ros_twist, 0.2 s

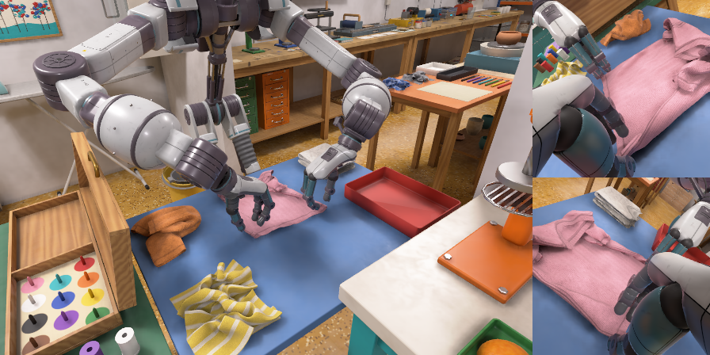R 698 -303 49, -1 0 -100, -8 100 0, 29, tips 21 33 153, 30 82 154, 6 82 155. L 725 -80 40, -1 0 -100, 6 100 0, 28, tips 22 -34 153, 30 -82 155, 6 -82 155. Base. Camera 1302 -621 585, -73 46 -51, 55 83 -5

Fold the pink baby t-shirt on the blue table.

right_twist: {linear: {x: 0.001, y: -0.003, z: -0.041}, angular: {x: -0.01, y: 0.00, z: -0.35}}
right_gripper: {position: 0.029}
right_thumb: {thumb_x: 0.000, thumb_y: 0.000, thumb_z: 0.000}
right_index: {index_x: 0.000, index_y: 0.000, index_z: 0.000}
right_middle: {middle_x: 0.000, middle_y: 0.000, middle_z: 0.000}
left_twist: {linear: {x: 0.008, y: 0.003, z: -0.035}, angular: {x: 0.01, y: -0.01, z: 0.27}}
left_gripper: {position: 0.028}
left_thumb: {thumb_x: 0.000, thumb_y: 0.000, thumb_z: 0.000}
left_index: {index_x: 0.000, index_y: 0.000, index_z: 0.000}
left_middle: {middle_x: 0.000, middle_y: 0.000, middle_z: 0.000}
cmd_vel: {linear: {x: 0.000, y: 0.000}, angular: {z: 0.00}}
